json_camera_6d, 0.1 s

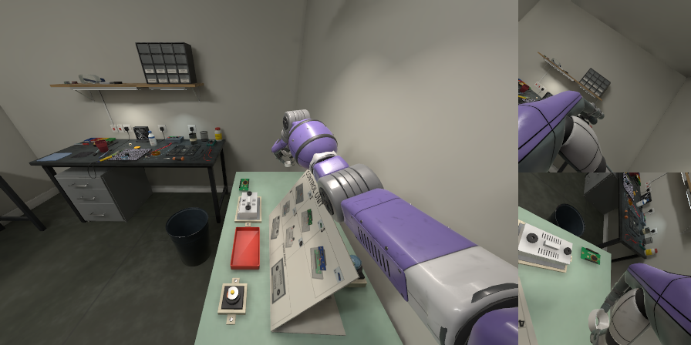R 119 -44 729, 45 61 65, -74 -15 66, 17, tips 15 23 125, 15 65 125, 7 45 63, -10 44 55. L -437 52 261, 74 -22 63, 59 66 -46, 96, tips 15 12 123, 21 -106 124, 4 -106 125, -13 -107 122. Base. Head -20 30. Camera 585, 0 -87 -50
{"right": {"position": [0.119, -0.044, 0.729], "rotation": [-0.501, 0.776, -0.384, -0.739, -0.153, 0.656], "gripper": 0.017, "thumb": [0.015, 0.023, 0.125], "index": [0.015, 0.065, 0.125], "middle": [0.007, 0.045, 0.063], "ring": [-0.010, 0.044, 0.055]}, "left": {"position": [-0.437, 0.052, 0.261], "rotation": [0.315, -0.720, -0.619, 0.593, 0.658, -0.464], "gripper": 0.096, "thumb": [0.015, 0.012, 0.123], "index": [0.021, -0.106, 0.124], "middle": [0.004, -0.106, 0.125], "ring": [-0.013, -0.107, 0.122]}, "base": [0.000, 0.000, 0.000], "head": [-0.351, 0.523]}

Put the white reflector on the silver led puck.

{"right": {"position": [0.055, -0.032, 0.720], "rotation": [-0.509, 0.754, -0.416, -0.759, -0.164, 0.631], "gripper": 0.002, "thumb": [0.016, 0.036, 0.121], "index": [0.016, 0.052, 0.122], "middle": [0.007, 0.044, 0.064], "ring": [-0.010, 0.044, 0.055]}, "left": {"position": [-0.437, 0.052, 0.261], "rotation": [0.315, -0.720, -0.619, 0.593, 0.658, -0.464], "gripper": 0.096, "thumb": [0.015, 0.012, 0.123], "index": [0.021, -0.106, 0.124], "middle": [0.004, -0.106, 0.125], "ring": [-0.013, -0.107, 0.122]}, "base": [0.000, 0.000, 0.000], "head": [-0.351, 0.523]}
